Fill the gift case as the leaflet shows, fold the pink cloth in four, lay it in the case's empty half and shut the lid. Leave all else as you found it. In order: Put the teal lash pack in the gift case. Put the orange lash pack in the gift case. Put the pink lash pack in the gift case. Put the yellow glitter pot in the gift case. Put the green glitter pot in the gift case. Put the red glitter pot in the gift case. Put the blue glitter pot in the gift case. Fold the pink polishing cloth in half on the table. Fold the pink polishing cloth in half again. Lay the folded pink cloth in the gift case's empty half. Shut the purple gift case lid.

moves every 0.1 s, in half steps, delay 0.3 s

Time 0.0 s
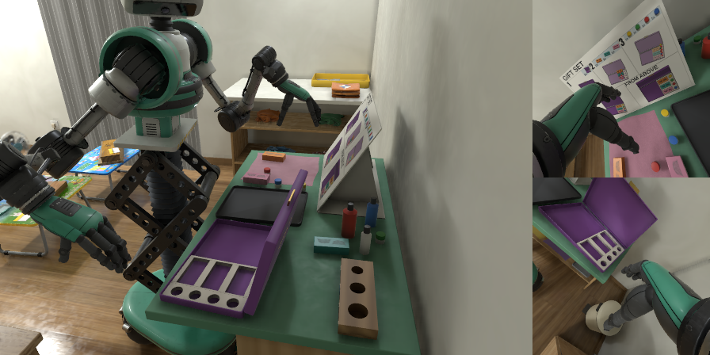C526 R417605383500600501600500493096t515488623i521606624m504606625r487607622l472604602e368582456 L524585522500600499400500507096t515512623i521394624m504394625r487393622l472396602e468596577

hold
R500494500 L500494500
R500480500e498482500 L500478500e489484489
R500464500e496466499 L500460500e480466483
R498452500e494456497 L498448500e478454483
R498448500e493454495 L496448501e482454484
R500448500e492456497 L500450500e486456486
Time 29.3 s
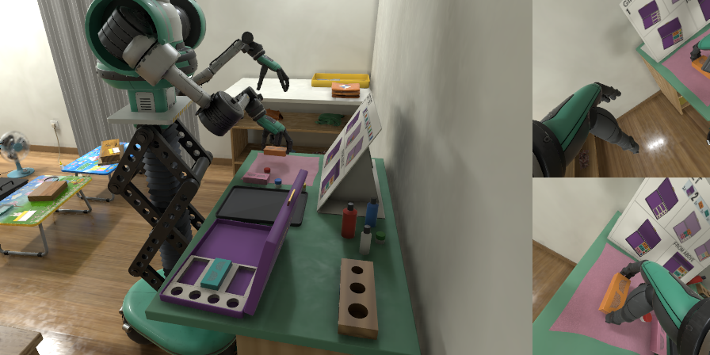C526 R509623558500600500598500479080t515499625i524594626m506595625r490540559l479540554e469567478 L506583631500600500403500524096t515512623i521394624m504394625r487393622l472396602e415578623

R507494368500446500500t500516501r499501499l500501499e468442341
R493494368500444500500e451430351
R483496369500444500500e437422365
R474496370500444500500e426418384
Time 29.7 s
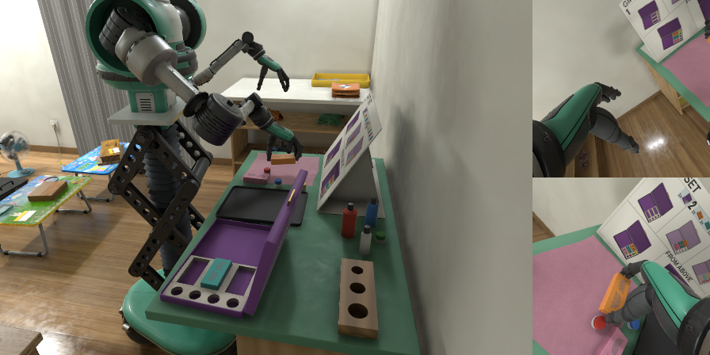C526 R513621529500600500598500518080t515499625i524594626m507595625r490542557l479540552e468557443 L506583631500600500403500524096t515512623i521394624m504394625r487393622l472396602e415578623

R468500371500446502500e422418403
R463502376500450502500e423420424
R463500382500452502500e431422443
R469500399500460500500e447434461
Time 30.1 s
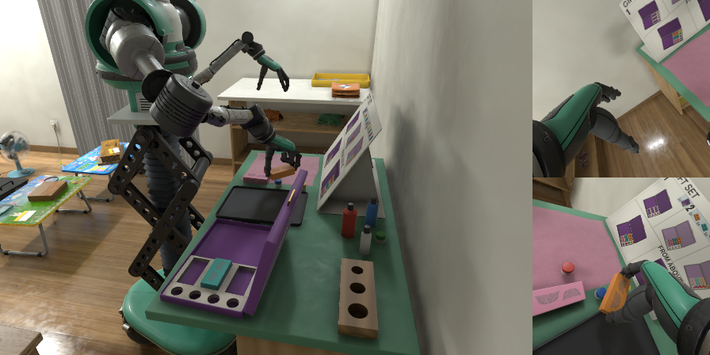C526 R508621501500600499583500556080t515499625i524594626m507595625r490542556l478541551e453540417 L506583631500600500403500524096t515512623i521394624m504394625r487393622l472396602e415578623

R476500418502468500500e459450475
R479502429500470502500
R481500429500470502500
R479502425500468502500
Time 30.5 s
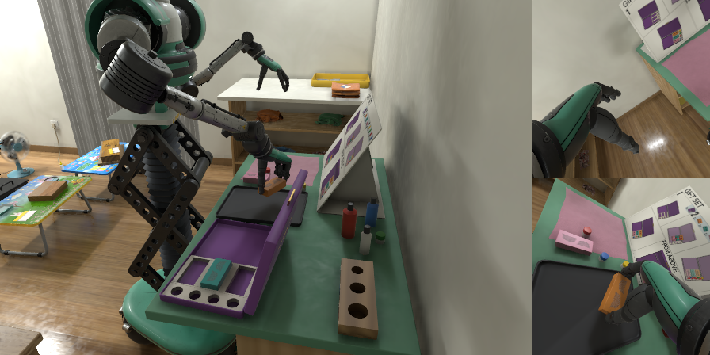C526 R501621480501600500562500578080t515499625i524594626m507595625r490542556l478541551e440526407 L506583631500600500403500524096t515512623i521394624m504394625r487393622l472396602e415578623

R478502423500466500500e455502490
R476500418500466500500e459502493
R472500402500474500500
R471500383500484500500
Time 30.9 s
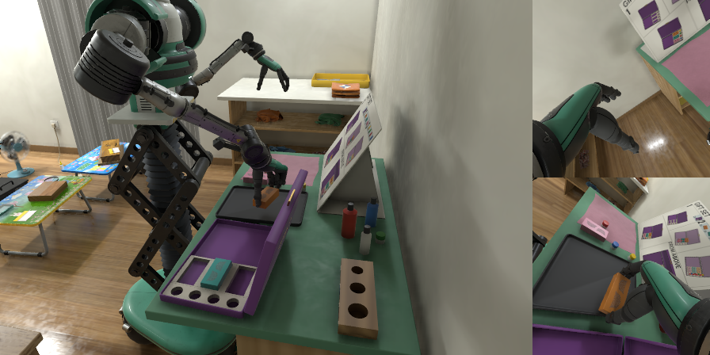C526 R496621464500600500542500591080t515499625i524594626m507595625r490542556l478541551e431523405 L506583631500600500403500524096t515512623i521394624m504394625r487393622l472396602e415578623

R468502373
R470502371
R472502369
R472502369
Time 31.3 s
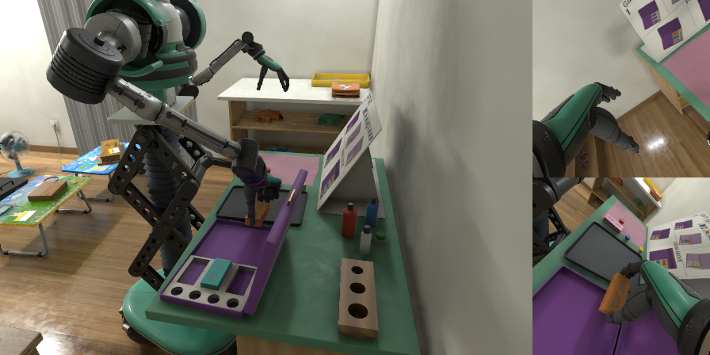C526 R490621440501600500530499595080t515499625i524594626m507595625r490542556l478541551e422521403 L506583631500600500403500524096t515512623i521394624m504394625r487393622l472396602e415578623

R474504374
R477508382
R487520414
R494534451
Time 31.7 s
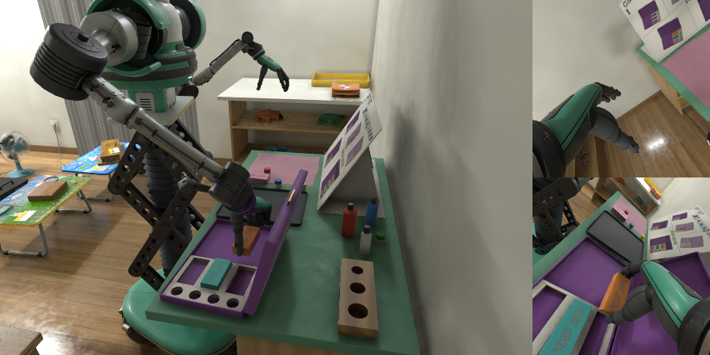C526 R484621412501600501530499595080t515499625i524594626m507595625r490542556l478541551e418520403 L506583631500600500403500524096t515512623i521394624m504394625r487393622l472396602e415578623

R501532480
R501520496
R500510502
hold
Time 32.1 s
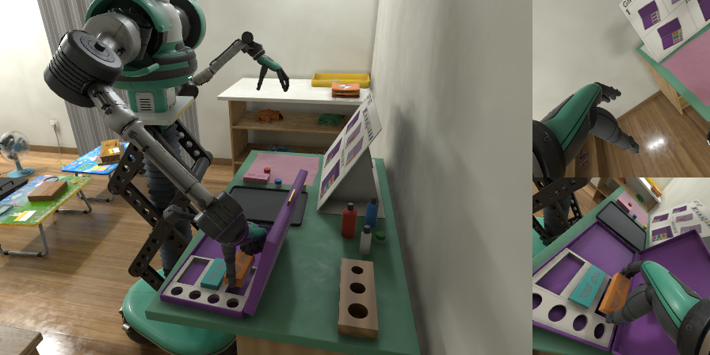C526 R482627399500600501530499595080t515499625i524594626m507595625r490542556l478541551e424524404 L506583631500600500403500524096t515512623i521394624m504394625r487393622l472396602e415578623

R498500500498500500500
R500500500
hold
hold
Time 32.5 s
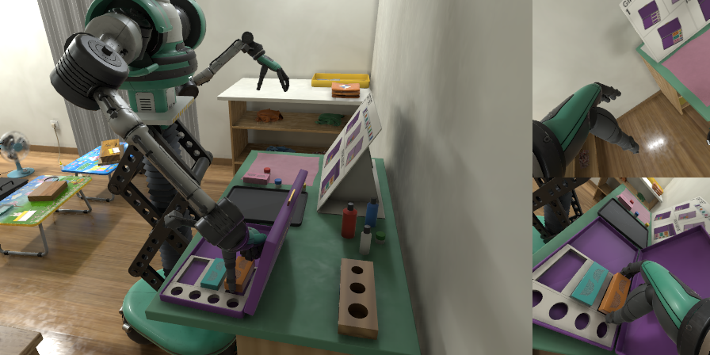C526 R482628399500600500530500595080t515499625i524594626m507595625r490542556l478541551e425525404 L506583631500600500403500524096t515512623i521394624m504394625r487393622l472396602e415578623

hold
R502502500
R502504500500498500500
R502506500
R502508500
hold
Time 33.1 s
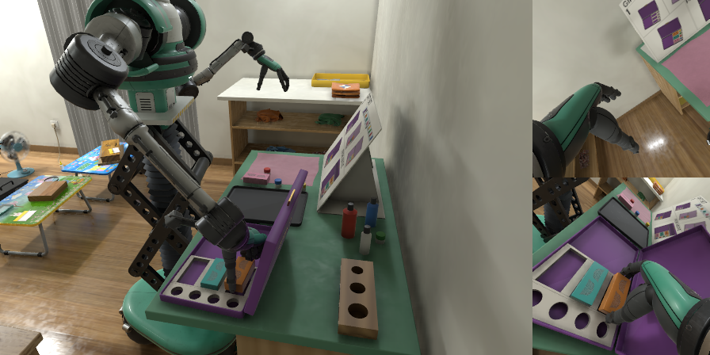C526 R483628399500600500530500595080t515499625i524594626m507595625r490542556l478541551e425525404 L506583631500600500403500524096t515512623i521394624m504394625r487393622l472396602e415578623

R500504500
hold
R500504500
R500506500
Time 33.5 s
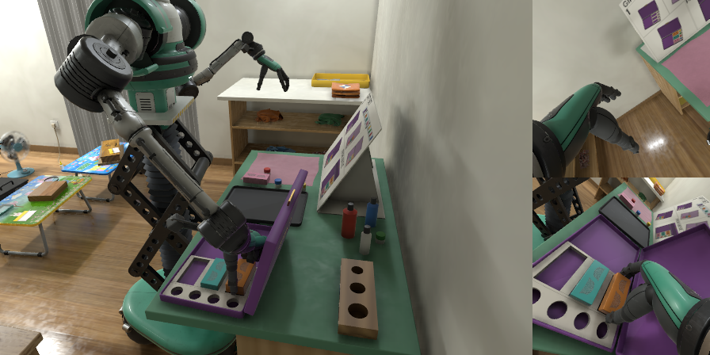C526 R483630399500600500529500596080t515499625i524594626m507595625r490542556l478541551e427526404 L506583631500600500403500524096t515512623i521394624m504394625r487393622l472396602e415578623

R500508500
R500508500
R500508500
R500500500
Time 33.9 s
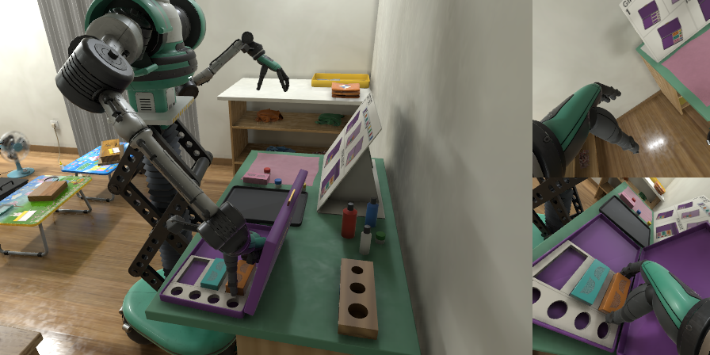C526 R483631399500600500529500596080t515499625i524594626m507595625r490542556l478541551e427526404 L506583631500600500403500524096t515512623i521394624m504394625r487393622l472396602e415578623

R500498500
hold
hold
hold
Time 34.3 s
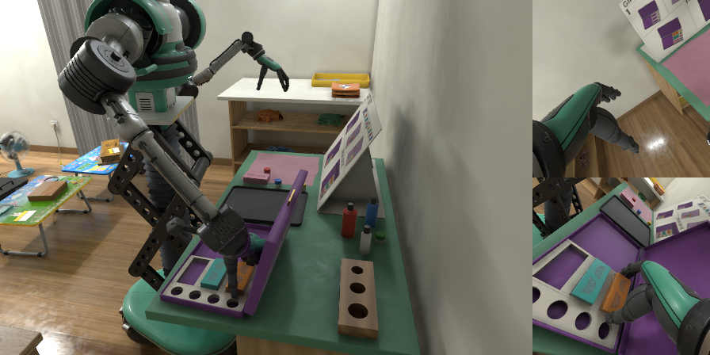C526 R483631399500600500529500596080t515499625i524594626m507595625r490542556l478541551e427527404 L506583631500600500403500524096t515512623i521394624m504394625r487393622l472396602e415578623

hold
Rt500512501i500494501m499493500r500501499
R500500500500498500500t500505500i500498500m500497500
Rt500499500i500501500m500501500r500499500
Rt500499500r500499500
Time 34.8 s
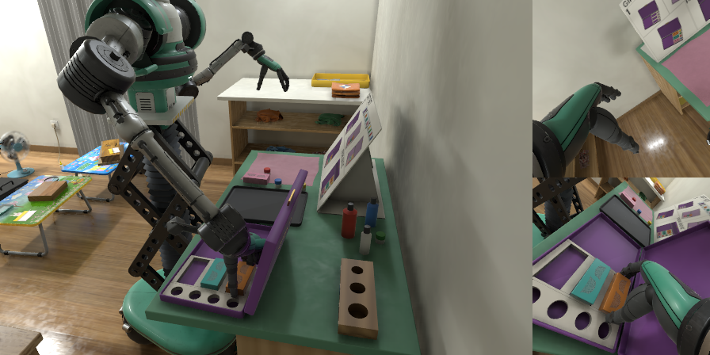C526 R483631399500600500529500596080t515499625i524595626m506595625r490542556l478541551e427527404 L506583631500600500403500524096t515512623i521394624m504394625r487393622l472396602e415578623

Rt500499500i500502500m500502500
Rt500499500i500502500m500502500
R500498500t500495500i500505500m500506500r500500501l500500501
R500490502t500493499i500507499m500509500r500499502l500500503
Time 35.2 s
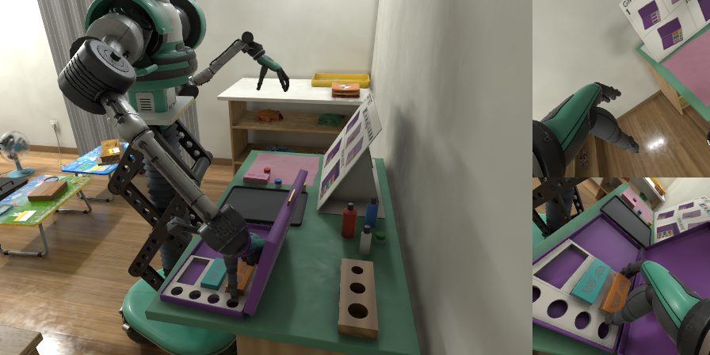C526 R483631399500600500528500596085t515497625i524596626m506596625r490542556l478541551e428527404 L506583631500600500403500524096t515512623i521394624m504394625r487393622l472396602e415578623

R497466508t500494499i500506499r500499505l500499503
R495446524500496500500l501498505
R500448564500478502500t500498499l501499504
R507462606499458504500m500501500r500501504l501499504
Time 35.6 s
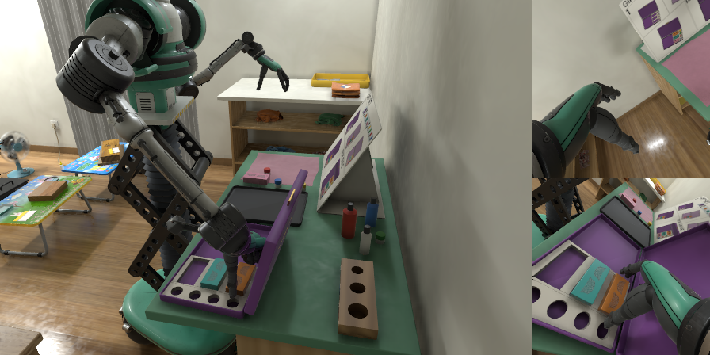C526 R483628399500600500528500596096t515490624i524604625m507605626r490541559l478541554e425525404 L506583631500600500403500524096t515512623i521394624m504394625r487393622l472396602e415578623

R514476629499450504500l500500502
R515486635499450504500r500500502l500500502
R515492637500450502500r500500502
R513494637500450502500
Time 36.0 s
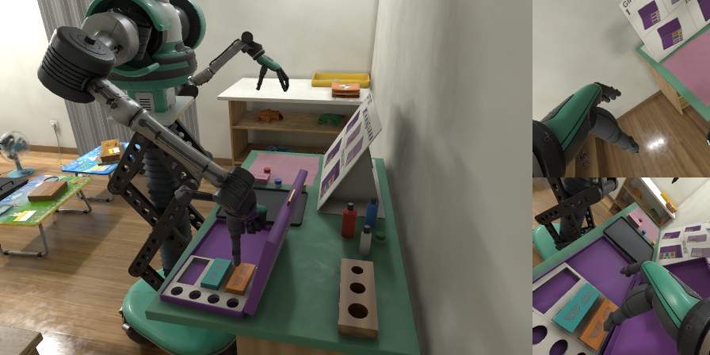C526 R483620419499600499503501600096t515488623i524603625m507606626r490541564l479539559e422522403 L506583631500600500403500524096t515512623i521394624m504394625r487393622l472396602e415578623

R513496637499450504500r500499501e575520516
R512498639499450504500e591522526
R512498639499450504500e594526534
R510500638500452502500e601530547
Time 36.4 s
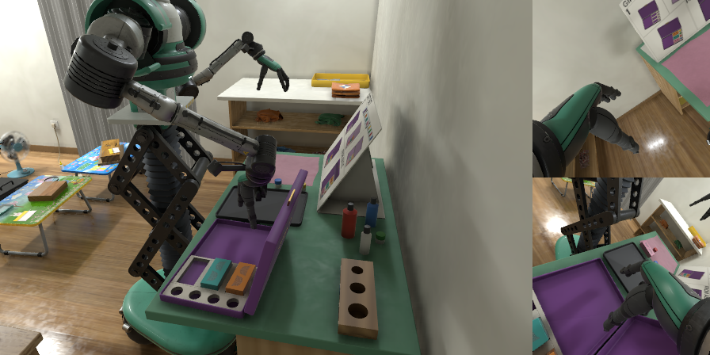C526 R486619449498600497465502594096t515488623i524603625m507606626r490541566l478539560e434526406 L506583631500600500403500524096t515512623i521394624m504394625r487393622l472396602e415578623

R508504638500452502500e605532562
R509506636500450502500e607532578
R507508636499450504500e605532596
R507510638499452504500e597532611
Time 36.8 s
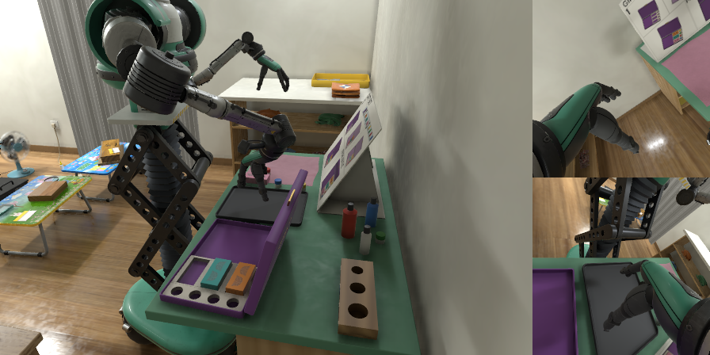C526 R488619479497600495433502575096t515488623i524603625m507606626r490540566l478539560e456532416 L506583631500600500403500524096t515512623i521394624m504394625r487393622l472396602e415578623

R505510636500452502500e585530626
R504512628500454502500e566526627
R502520595500466500500
R501528559500480500500
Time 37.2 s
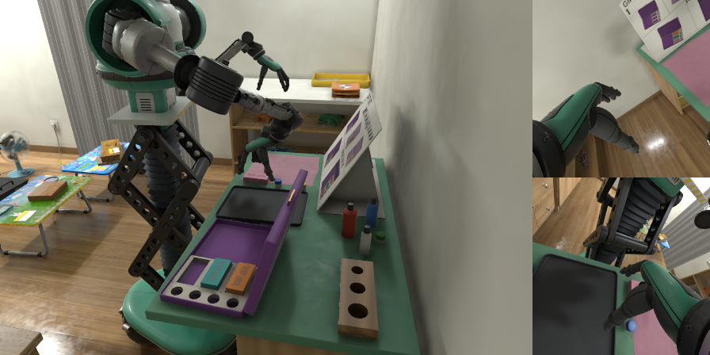C526 R490621508496600492411500545096t515488623i524604625m507606626r490540566l478539560e477539440 L506583631500600500403500524096t515512623i521394624m504394625r487393622l472396602e415578623

R501518524502490500500
R499506506
hold
hold
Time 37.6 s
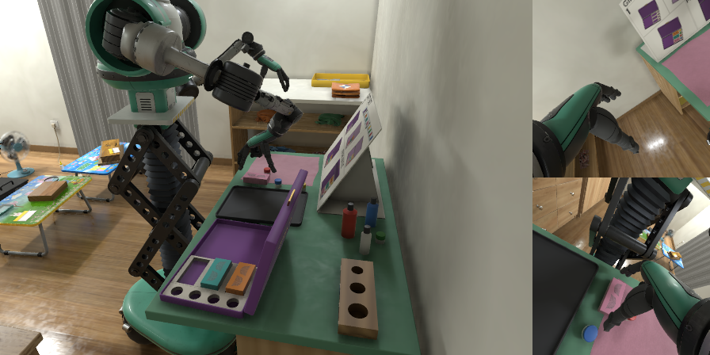C526 R490626523497600491404499528096t515488623i524604625m507606626r490540566l478539560e482543457 L506583631500600500403500524096t515512623i521394624m504394625r487393622l472396602e415578623

hold
R498524502498502498500t500506502i500498501m500497500
R496544503498504498500t500512502i500492501m500492500
R496538501t500513501i500489500m500489500
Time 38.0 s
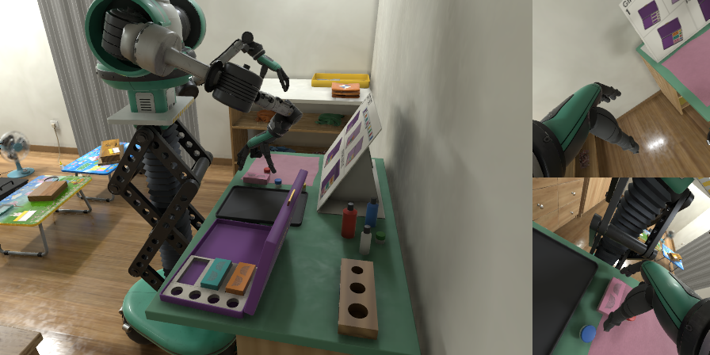C526 R490626523497600492404499528096t515488623i524604625m507606626r490540566l478539560e482543457 L506583631500600500403500524096t515512623i521394624m504394625r487393622l472396602e415578623

R498520502i500492499m500489500
R500508500t500500501i499503500m500501500
Rt500508502i499500502m500501500r500501498l500500498
Rt499514502i499496502m500497500r500500497l501500497
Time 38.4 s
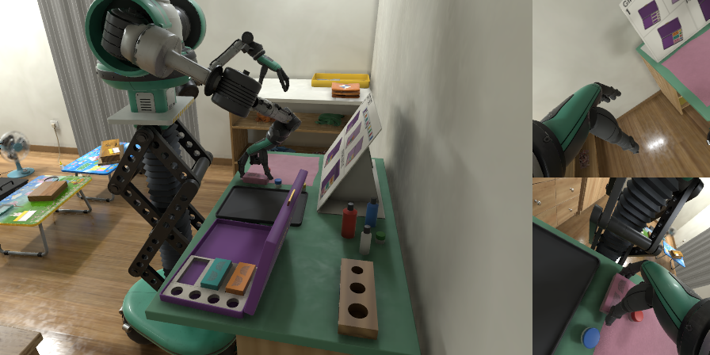C526 R490633523498600491404500530084t515497625i524595625m507596625r490540566l478539560e481547459 L506583631500600500403500524096t515512623i521394624m504394625r487393622l472396602e415578623

Rt500516501i500491501m500492500r500500497
Rr500500497l501501497
R498496498t501513500r500500497
R497470494r500500497l500500498e504480484
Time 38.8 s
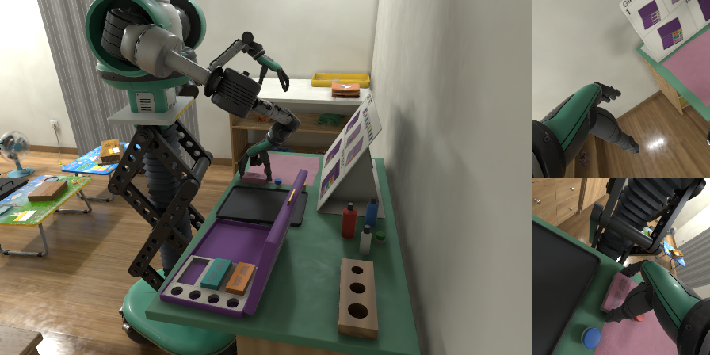C526 R490634523498600491404501530081t515501626i524597626m507597625r490540563l479539557e481547459 L506583631500600500403500524096t515512623i521394624m504394625r487393622l472396602e415578623

R494446481500504500500r500500497l500500498e503466462
R485446442500522500500e483462413
R475460400500542502500r500501498l500501498e452466371
R468472375500550502500e424468357
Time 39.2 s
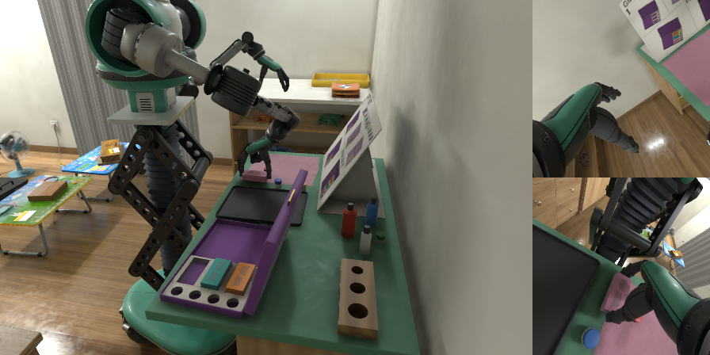C526 R489628522498600491405501531081t515501625i524596626m507596625r490540559l479540554e482543455 L506583631500600500403500524096t515512623i521394624m504394625r487393622l472396602e415578623

R466482369500550500500e404466367
R464488368500550500500r499501499l500501499e390464381
R464490370500552502500e378462398
R462494370500552502500e372462417
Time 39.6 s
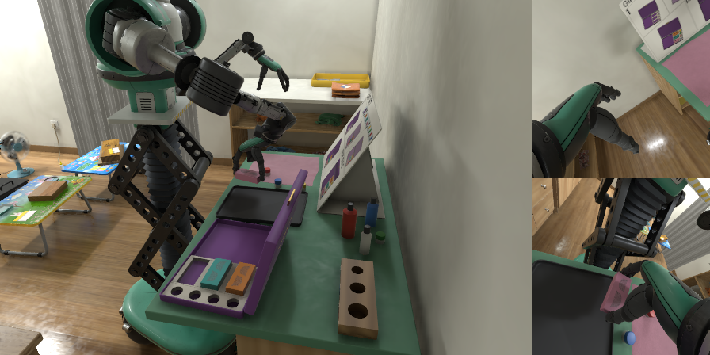C526 R483621497496600493420501561081t515501625i524596626m507596625r490541558l478541552e467536426 L506583631500600500403500524096t515512623i521394624m504394625r487393622l472396602e415578623

R462496368500550502500r500501499l500500499
R460498368500550502500
R460498368500550502500
R460502368500550502500
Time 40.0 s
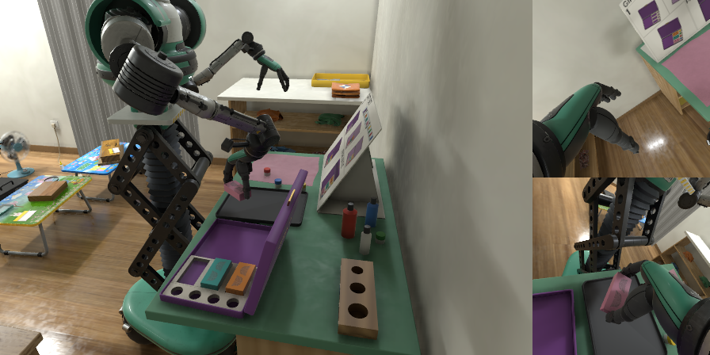C526 R475619469493600496449500586081t515501625i524596626m507596625r490542557l478542551e440528407 L506583631500600500403500524096t515512623i521394624m504394625r487393622l472396602e415578623

R460504370498550500500
R460504370498550500500
R458506372500550502500
R458508374500548500500
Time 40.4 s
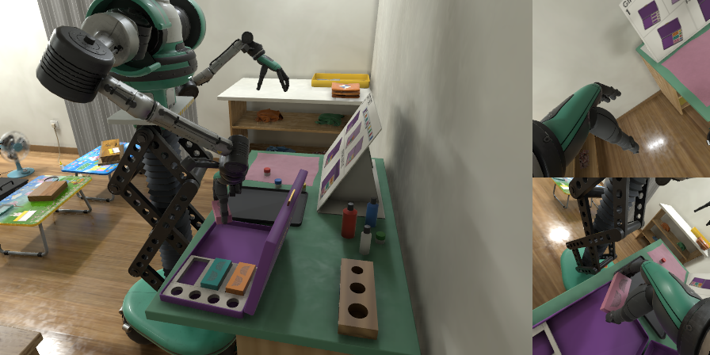C526 R466620440492600499486500599081t515501625i524596626m507596625r490542556l478542551e416519403 L506583631500600500403500524096t515512623i521394624m504394625r487393622l472396602e415578623

R461512382500546500500e463492505
R472524416500532500500
R486536456498518500500
R496530483
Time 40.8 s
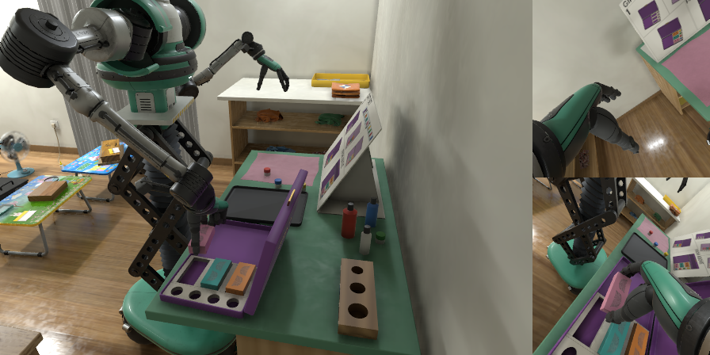C526 R457621413491600503522499597081t515501625i524596626m507596625r490542556l478542551e404515404 L506583631500600500403500524096t515512623i521394624m504394625r487393622l472396602e415579623

R501518496t502514501i499493501m499493500
R500510500
R500504502
hold
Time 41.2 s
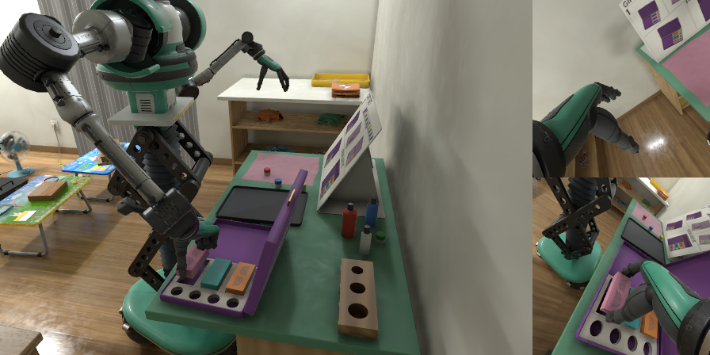C526 R456627407492600503530500595081t516500625i524596626m507596625r490542556l478542551e407517404 L506583631500600500403500524096t515512623i521394624m504394625r487393622l472396602e415579623

hold
hold
R500502500t499514501m500494500
R500506500500498500500
R498510498
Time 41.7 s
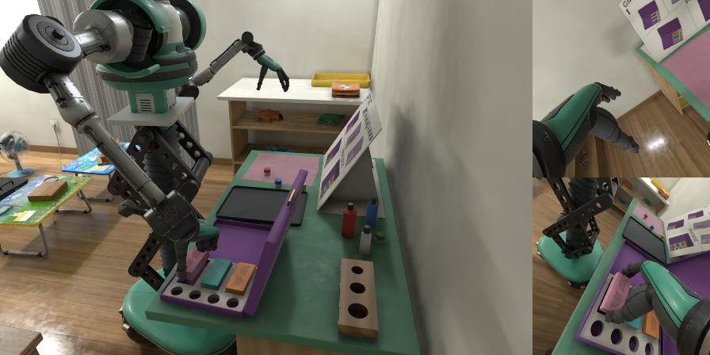C526 R456628407492600502530500595081t517500625i523596626m506596625r490542556l478542551e407517404 L506583631500600500403500524096t515512623i521394624m504394625r487393622l472396602e415579623

R498510498
R500508500
R500506500
hold
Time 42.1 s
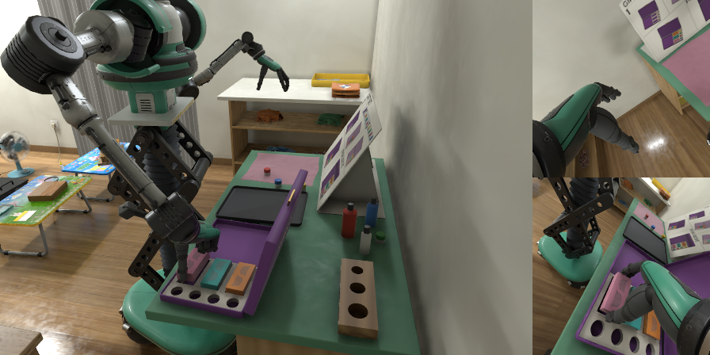C526 R455629407492600502529500596081t516500625i523596626m506596625r490542556l478542551e409518403 L506583631500600500403500524096t515512623i521394624m504394625r487393622l472396602e415579623

R500502500
R500504502
R500506502
R500508500
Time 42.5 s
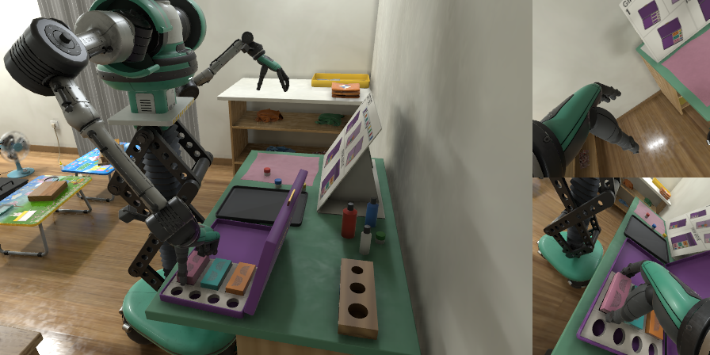C526 R455631407492600502529500596081t516500625i523596626m506596625r490542556l478542551e410518403 L506583631500600500403500524096t515512623i521394624m504394625r487393622l472396602e415579623

R500508500
R500500500
hold
hold
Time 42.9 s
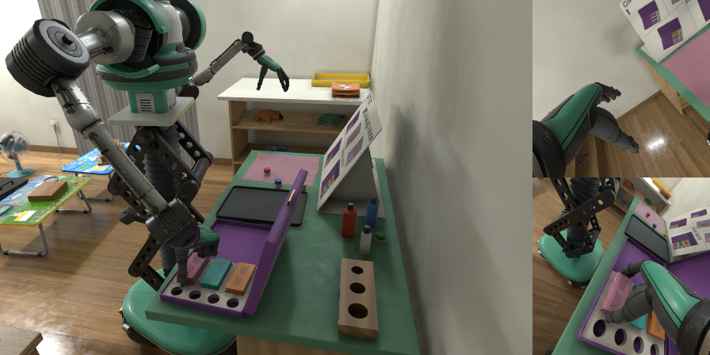C526 R455632407492600502529500596081t516500625i523596626m506596625r490542556l478542551e410519403 L506583631500600500403500524096t515512623i521394624m504394625r487393622l472396602e415579623

hold
hold
hold
R500500500502498500500t499511501i500495501m500496500
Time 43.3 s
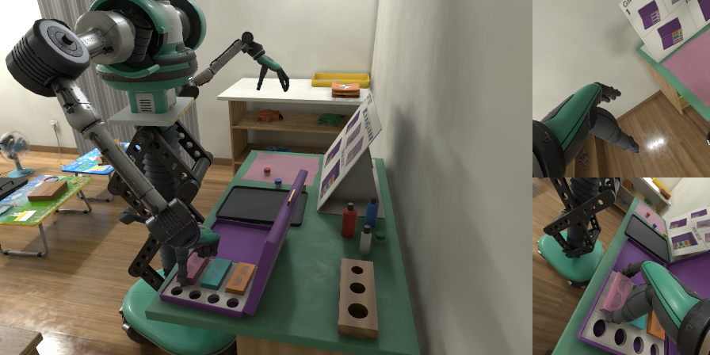C526 R455632407492600502529500596081t516500625i523596626m506596625r490542556l478542551e410519403 L506583631500600500403500524096t515512623i521394624m504394625r487393622l472396602e415579623

R500500500502496500500t500504500i500498500m500498500
Rt500499500i500501500m500501500
Rt500499500i500501500m500501500
Rt500499500i500502500m500502500
R500498500t500498500i500502500m500503500
Rt500495499i500504499m500507500r500499501l500499501
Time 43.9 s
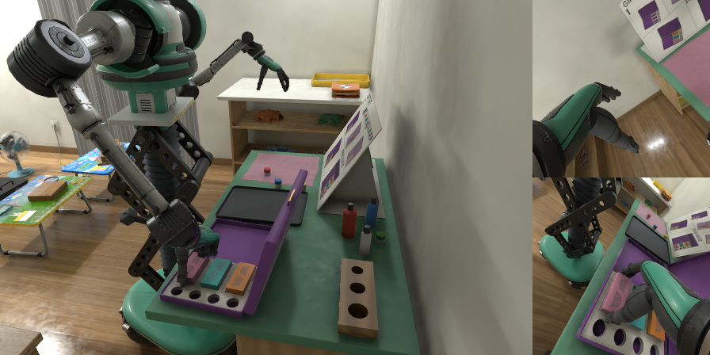C526 R455632407492600503527500596084t516498625i523597626m506597625r490542556l478542551e411519403 L506583631500600500403500524096t515512623i521394624m504394625r487393622l472396602e415579623

R502492500t500493499i500504500r500497503
R505468505i500504499r500499506l501498505
R512446516500502500500r500499505l501499504
R534446549501512496500l501498504
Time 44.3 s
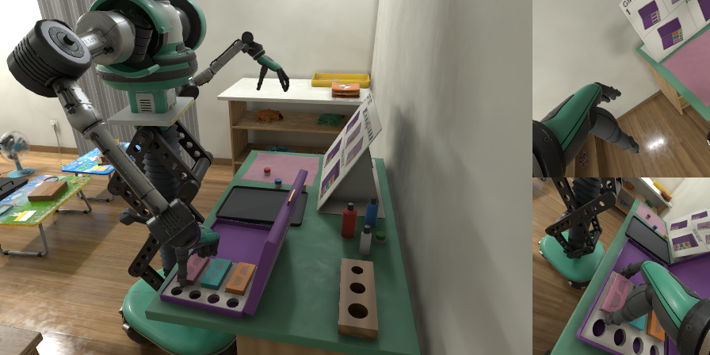C526 R455631407492600503527499596092t516495625i523601625m506602625r490542557l478541551e410519403 L506583631500600500403500524096t515512623i521394624m504394625r487393622l472396602e415579623

R555462574505520495500t499499500r500500502l501500504
R542480554504514497500r500500502
R516494520502506498500r500500502l500500502
Rr500500502l500500501
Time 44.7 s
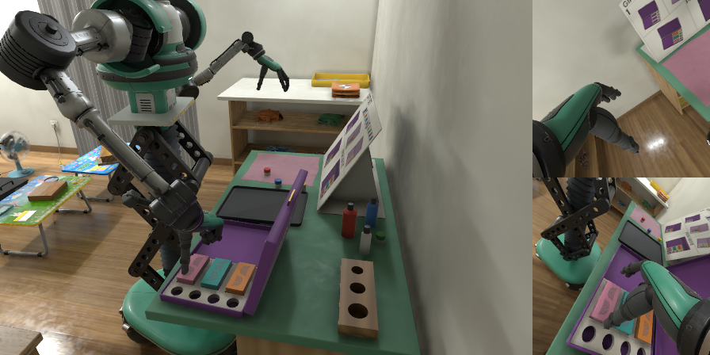C526 R461622414494600504533499594096t516490624i523604625m506604625r490540562l479539556e404515404 L506583631500600500403500524096t515512623i521394624m504394625r487393622l472396602e415579623

Rr500500502
hold
R500498500
hold
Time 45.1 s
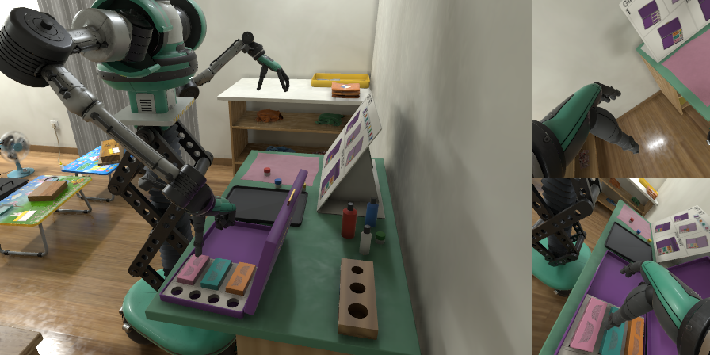C526 R465620419495600505537497593096t515490624i523604625m506604625r490540565l479539559e404515404 L506583631500600500403500524096t515512623i521394624m504394625r487393622l472396602e415579623

hold
hold
R515496522500504498500t500508501i501492501m500494500
R534494549502508496500t500514501i501486501m500489500
